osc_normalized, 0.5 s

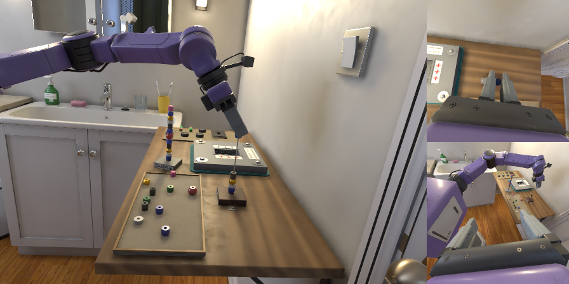R 365 -85 1278, -6 86 -50, 95 21 25, 94. L 691 466 1051, 53 18 -83, 32 -95 0, 16. Camera 820 -150 1216, -29 91 -31, 94 33 9

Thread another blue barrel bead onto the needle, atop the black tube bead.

[0.000, 0.000, 0.000, 0.000, 0.000, 0.000, -1.00, -0.004, 0.001, -0.447, 0.000, 0.000, 0.000, 0.77]
